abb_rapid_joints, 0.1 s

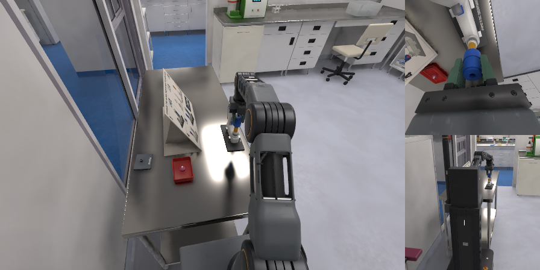R joints 12 48 61 0 71 0, 633 -122 177, 0 0 -100, -21 -98 0, 31. Torso joints 565. Base. Head -10 45. Camera 20 152 720, 70 -12 -71, -17 -99 0
MoveAbsJ [12.0,47.6,61.0,-0.2,71.3,0.3], vmax, fine, tool0;
g_MoveTo 31.0;
Set_torso [565.1];
Set_base [0.0,0.0,0.0];
Set_head [-9.9,45.0];

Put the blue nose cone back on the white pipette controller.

MoveAbsJ [12.0,48.4,61.6,-0.2,70.0,0.3], vmax, fine, tool0;
g_MoveTo 1.3;
